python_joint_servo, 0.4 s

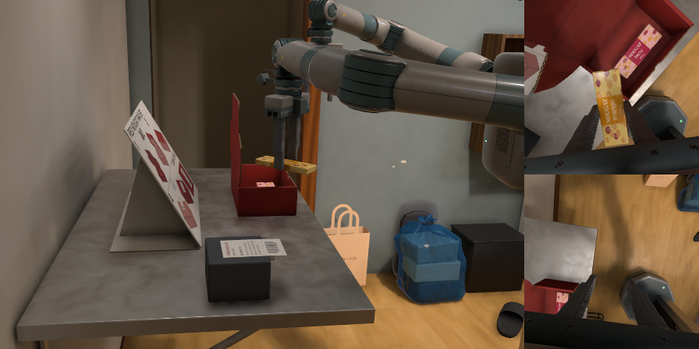R joints 118 57 -98 103 -72 102 -55, 554 -363 259, 0 0 -100, -98 -21 0, 62. L joints 98 18 -89 87 97 -94 38, 639 37 149, 0 0 -100, -52 -85 0, 48. Torso joints 630. Base. Camera 610 1288 468, 7 -96 -27, -100 -7 2
right.servo_j([2.057, 0.992, -1.710, 1.801, -1.252, 1.772, -0.959])
right.gripper.move(0.062)
left.servo_j([1.705, 0.311, -1.545, 1.513, 1.690, -1.644, 0.660])
left.gripper.move(0.048)
torso.move(0.630)
base.move(0.000, 0.000, 0.000)

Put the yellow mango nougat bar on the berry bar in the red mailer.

right.servo_j([2.056, 0.992, -1.711, 1.803, -1.253, 1.770, -0.958])
left.servo_j([1.681, 0.062, -1.545, 1.259, 1.663, -1.634, 0.032])
left.gripper.move(0.047)
torso.move(0.631)
